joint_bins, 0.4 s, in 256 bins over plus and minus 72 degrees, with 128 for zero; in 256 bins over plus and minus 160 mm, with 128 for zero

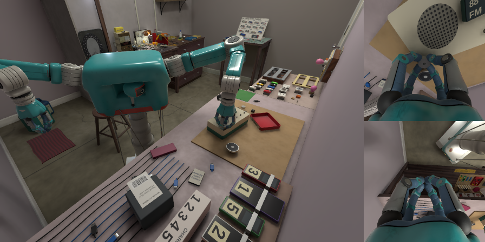R joints 105 90 -84 124 113 -88 -33, 369 -318 177, 0 1 -100, 3 100 1, 5, tips 0 -9 124, 9 0 124, 0 9 123, -9 0 123. L joints 103 99 -106 114 -77 74 169, 392 443 85, 0 0 -100, -74 68 0, 18, tips 0 15 123, 16 0 122, 0 -16 122, -16 0 122. Torso joints 338. Base. Camera 984 138 598, -79 13 -60, 18 98 -2

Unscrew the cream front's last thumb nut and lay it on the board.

128 128 128 128 128 128 128 8 128 128 128 128 128 128 128 128 128 128 128 128 129 128 129 128 129 130 128 6 128 128 128 128 128 129 128 128 128 128 128 129 128 128 128 128
